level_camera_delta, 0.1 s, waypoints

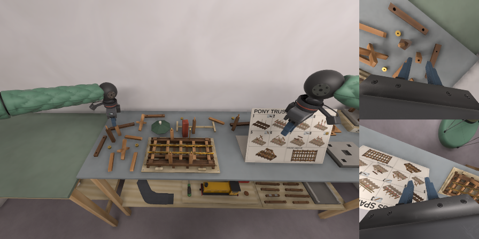R 438 428 386, 0 100 0, -85 0 -52, 30. L -391 591 604, -14 99 -5, -33 0 94, 36. Base. Head 1 43. Camera 1590, 0 69 73, 100 0 0

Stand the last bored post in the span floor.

R500499500 L500520500500500500500 B500500500 E499500
